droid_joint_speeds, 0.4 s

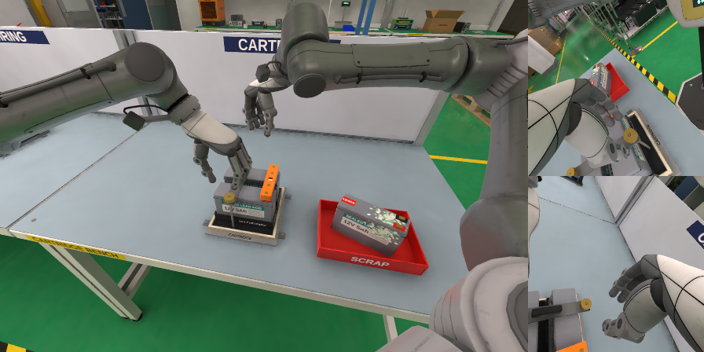R joints 91 80 -72 127 78 -68 59, 606 -232 226, 0 0 -100, 97 24 0, 36, tips 14 25 134, 25 77 135, 6 77 135, -12 77 132. L joints 91 33 -60 99 121 -74 -41, 509 -101 171, 0 0 -100, 59 81 0, 37, tips 14 -24 134, 25 -77 135, 6 -77 136, -12 -77 131. Torso joints 575. Base. Head -24 39. Camera 134 -36 485, 71 -31 -63, -40 -92 0

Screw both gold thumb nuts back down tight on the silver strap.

[0.01, 0.00, 0.01, -0.01, 0.02, -0.01, -0.01, 0.66, 0.000, 0.000, 0.000, 0.000, 0.000, 0.000, 0.000, 0.000, 0.000, 0.000, 0.000, 0.000, 0.14, 0.10, 0.12, -0.18, 0.20, -0.23, -0.09, 0.66, 0.000, 0.000, 0.000, 0.000, 0.000, 0.000, 0.000, 0.000, 0.000, 0.000, 0.000, 0.000, -0.009, 0.000, 0.000, 0.000, 0.00, 0.00]
